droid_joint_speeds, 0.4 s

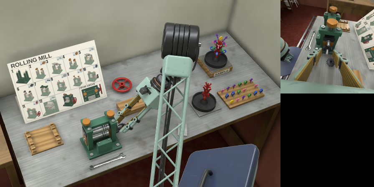R joints 125 40 112 41 63 -154, -138 -594 77, 70 -2 -71, -3 -100 0, 51. Torso joints 33. Base. Camera 411 469 1611, -34 -58 -74, -88 47 4

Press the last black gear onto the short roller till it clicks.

[-0.02, -0.36, 0.12, -0.02, -0.23, 0.49, 0.71, 0.000, 0.000, 0.000, 0.000]
